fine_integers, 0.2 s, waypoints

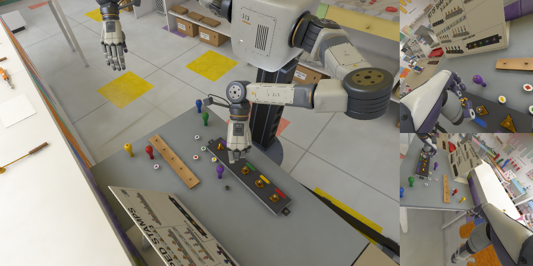R 540 -320 1113, 0 0 -100, 65 76 0, 96, tips 15 -12 123, 21 106 124, 4 106 125, -13 107 122, -28 104 102. L 503 220 945, 0 0 -100, -76 -65 0, 14, tips 17 -26 107, 17 -68 108, 6 -43 74, -10 -40 66, -22 -39 59. Base. Camera 885 500 1638, -42 -48 -77, -71 70 -5
53956,-31988,111266,-10794,-29502,-20,9600,1497,-1204,12306,2109,10565,12424,397,10634,12532,-1252,10671,12162,-2813,10438,10222,50253,22034,94507,-28463,13211,24,1450,1711,-2596,10670,1728,-6784,10827,576,-4307,7383,-973,-3982,6586,-2153,-3852,5939,0,0,0

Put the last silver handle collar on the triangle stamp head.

54017,-31914,111292,-10792,-29507,5,9600,1492,-1200,12307,2113,10562,12425,393,10631,12533,-1256,10666,12164,-2816,10434,10224,54558,24598,94556,-21471,22949,-1,1463,1758,-2574,10662,1725,-6784,10821,571,-4312,7399,-974,-3984,6590,-2138,-3862,5980,-2,16,-1
